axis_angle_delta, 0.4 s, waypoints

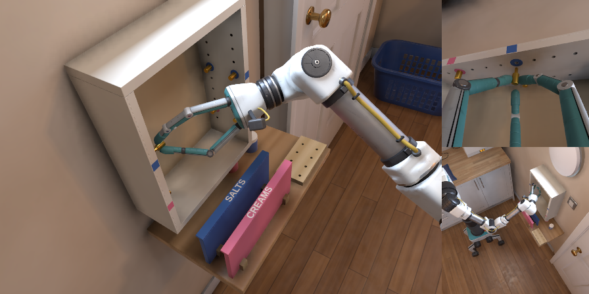R 724 -166 322, 56 80 -23, 65 -25 72, 15, tips 0 -12 200, 9 6 200, -16 9 199. Base. Camera 326 82 759, 49 -49 -72, -77 -62 -10

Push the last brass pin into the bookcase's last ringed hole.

position: 0.0 1.1 -0.1; gripper: 0.0; thumb: 0.0 0.6 -0.2; index: -0.7 -0.9 -0.4; middle: 0.1 0.0 0.0
base: 0.0 0.0 0.0
